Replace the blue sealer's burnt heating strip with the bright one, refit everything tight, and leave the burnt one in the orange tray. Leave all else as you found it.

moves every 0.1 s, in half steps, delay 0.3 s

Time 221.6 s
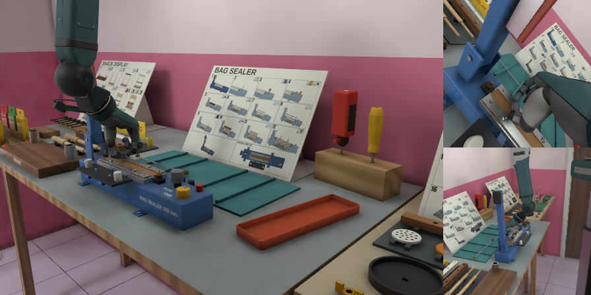C516 R441570470506600501555496583000t517537606i520555608m506544570e429431448

hold
hold
Rt496501499i503499499
Rt494499499i504502499
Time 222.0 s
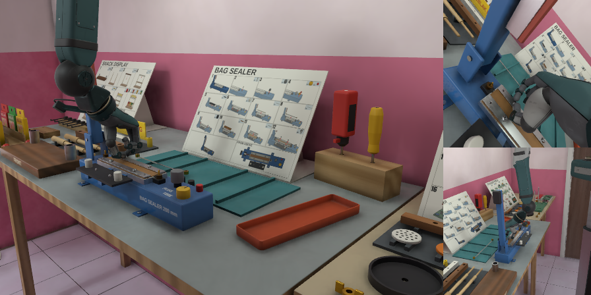C516 R441570470506600501555496583000t515537606i523554609m506544570e429431448

hold
Rt499497500i500504501
Rt505497500i495504500
R500500500t508497500i492504500
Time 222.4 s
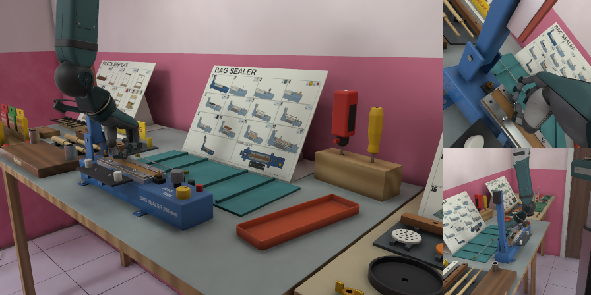C516 R441571470506600501555496583000t510537605i526554608m506544570e429431448

Rt508499500i493502500
Rt505501499i496498499
Rt502505498i499493498
Rt501508497i501490497
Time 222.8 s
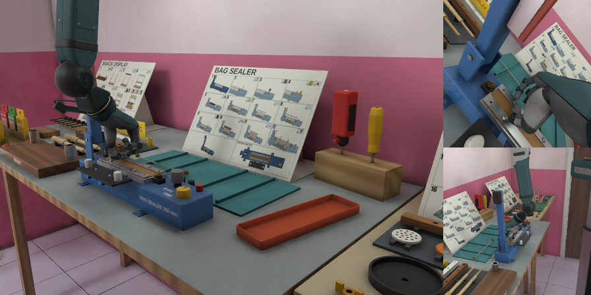C516 R441571470506600501555496583002t515534605i521559608m506544570e429431448

Rt499508498i501491497
hold
Ri502492497
Rt499508497
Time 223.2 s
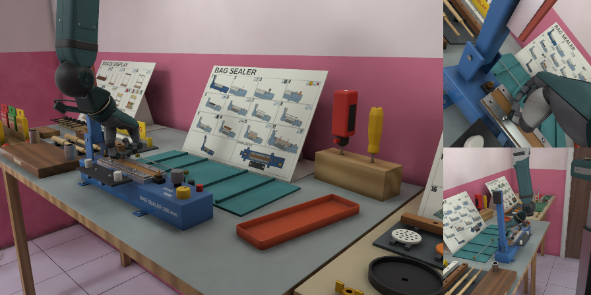C516 R441571470506600501555496583000t518536605i519556608m506544570e429431448

hold
Rt499509496
Ri501492496
Rt498509496
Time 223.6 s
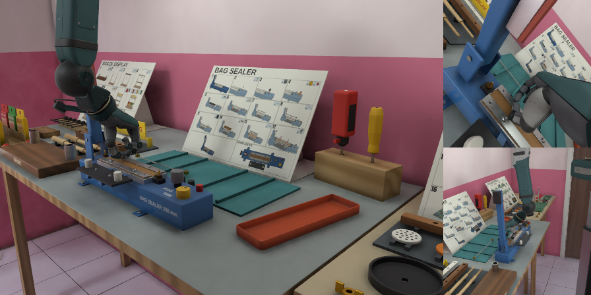C516 R441570470506600501555496583000t517536606i520555608m506544570e429431448

hold
Rt496502499i503498499
Rt495499499i504500499
Rt495498500i504502500
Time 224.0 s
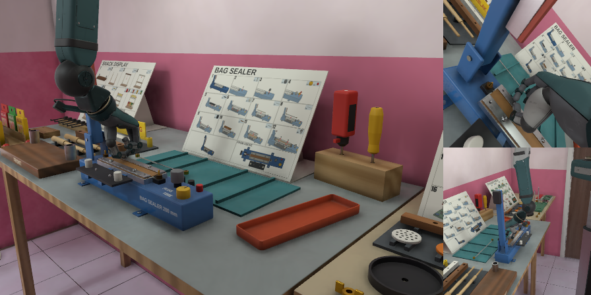C516 R441570470506600501555496583000t514537606i522555609m506544570e429431448

Rt499498500i502504500
Rt503497500i497505500
Rt508497500i494504500
Rt509498499i492503500
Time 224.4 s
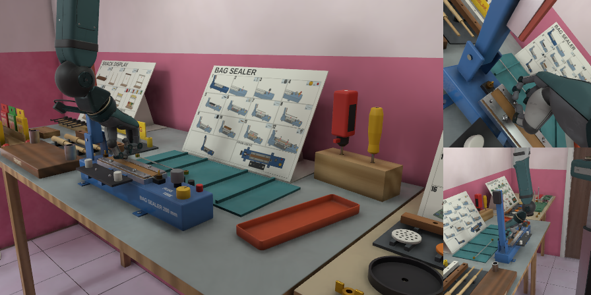C516 R441571470506600501555496583000t509537606i526555608m506544570e429431448

Rt506500500i494499500
Rt503504499i498495499
Rt501507498i501490498
Rt501509497i502490497
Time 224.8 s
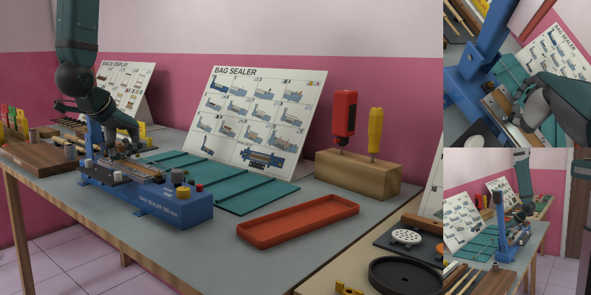C516 R441571470506600501555496583003t518534605i519560608m506544570e429431448

Rt499507498
Rt498507497
Rt498508496
Rt498508496i501492496
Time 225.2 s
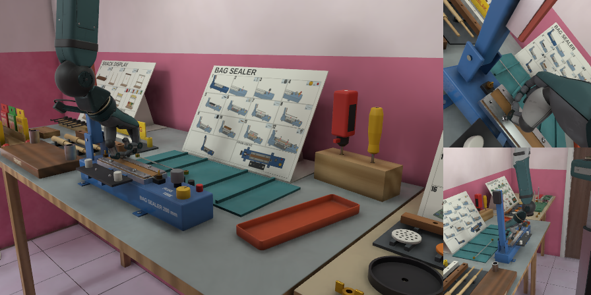C516 R441570470506600501555496583000t519536606i519555608m506544570e429431448

Ri502492496
Rt498509496
Ri501491496
hold
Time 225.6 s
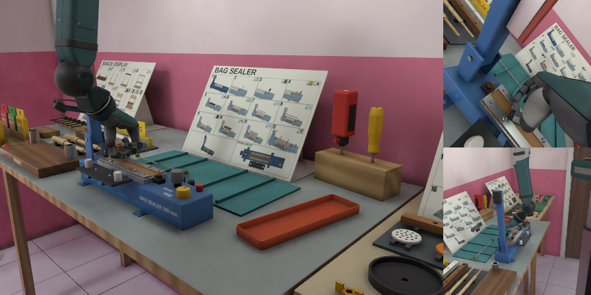C516 R441570470506600501555496583000t517537606i520555608m506544570e429431448

hold
Rt495500499i502500499
Rt494499499i504502499
hold
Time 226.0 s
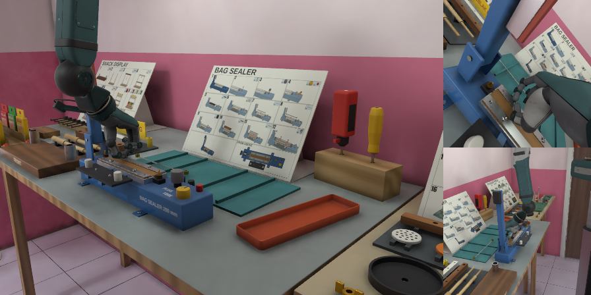C516 R441570470506600501555496583000t514537606i524554609m506544570e429431448

Rt501497500i500505501
Rt506497500i495504500
Rt509497500i492504500
Rt507499500i493501500
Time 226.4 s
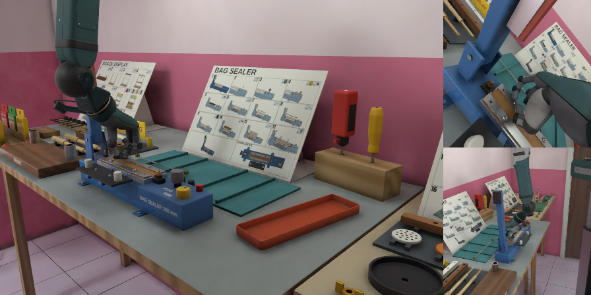C516 R441571470506600501555496583000t509537605i527555608m506544570e429431448

Rt504502499i496497499
Rt502506498i500492498
Rt501509498i501490497
Rt499507498i501492497
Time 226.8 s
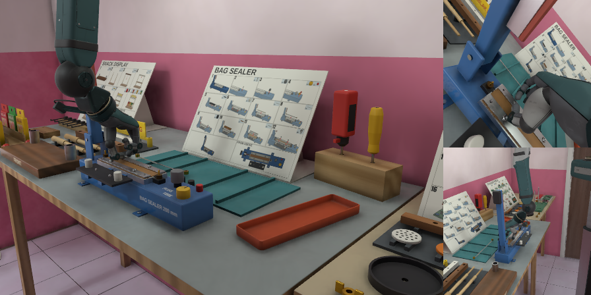C516 R441571470506600501555496583003t518534605i519559608m506544570e429431448

Ri501492497
Rt499507497
Rt499507497i502492497
Rt498508496
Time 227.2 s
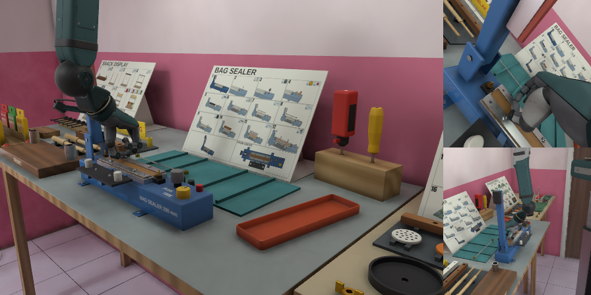C516 R441570470506600501555496583000t518536606i519556608m506544570e429431448

Ri503492496
Rt498509496i502492496
hold
Rt500509497i499492496
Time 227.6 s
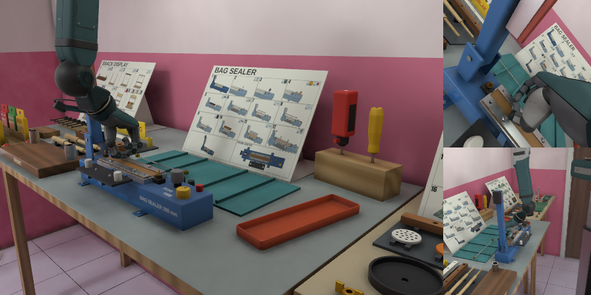C516 R441570470506600501555496583000t516537606i521555609m506544570e429431448

Rt497501500i501499500
Rt496498500i503502500
Ri502503500
Rt500497499i501505500
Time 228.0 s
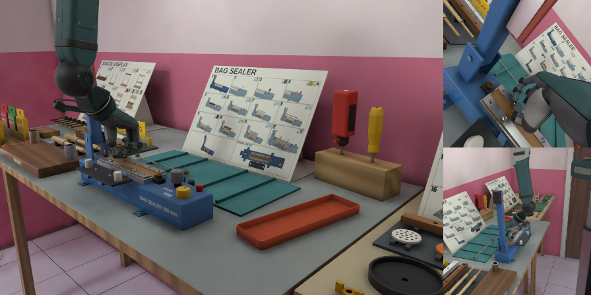C516 R441570470506600501555496583000t512538606i525553608m506544570e429431448

Rt504497499i496505500
Rt508497500i493504500
Rt508498500i492503500
Rt506501500i496499500
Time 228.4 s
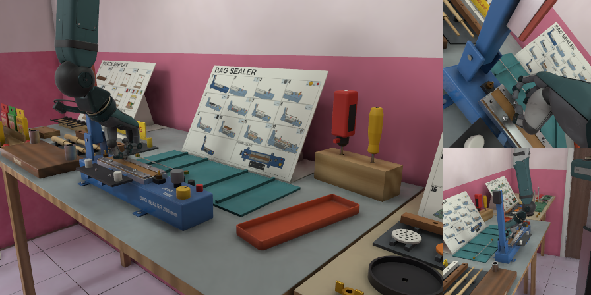C516 R441571470506600501555496583000t510536605i527556608m506544570e429431448

Rt503504499i499494499
Rt501508498i501490498
Rt499508498i501490497
hold
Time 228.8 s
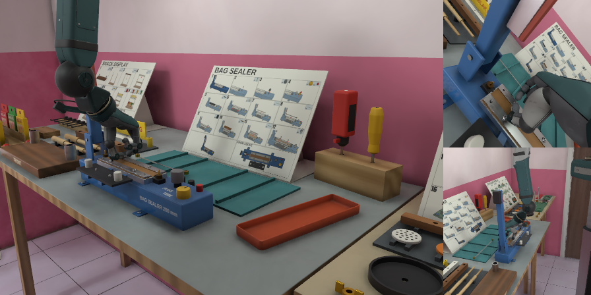C516 R441571470506600501555496583001t519535605i519558608m506544570e429431448

Rt498507497
Rt498508497i502492496
Rt498508496
Rt498508496
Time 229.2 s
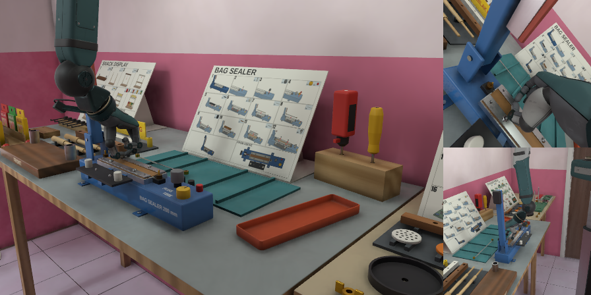C516 R441570470506600501555496583000t518536606i519555609m506544570e429431448

Rt498509496i502492496
hold
Ri501491496
Rt500507497i499493496
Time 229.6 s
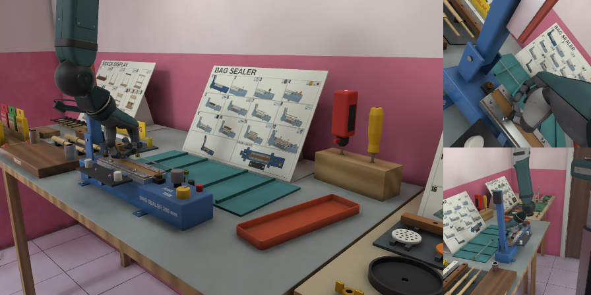C516 R441570470506600501555496583000t516537606i521555609m506544570e429431448

Rt499504498i500496498
Rt496500499i502501499
Rt495498500i503503500
Rt497498499i501504500
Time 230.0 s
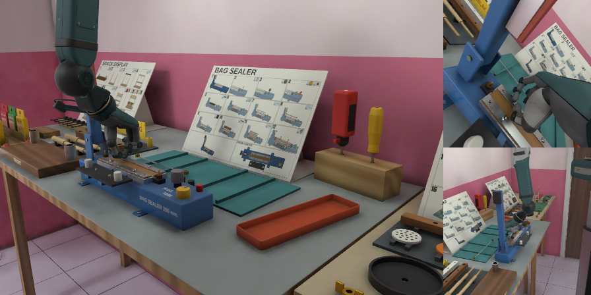C516 R441570470506600501555496583000t513537606i524553608m506544570e429431448

Rt502497500i498505501
Rt506497500i494504500
Rt508498500i493503500
Rt499500500i501500500
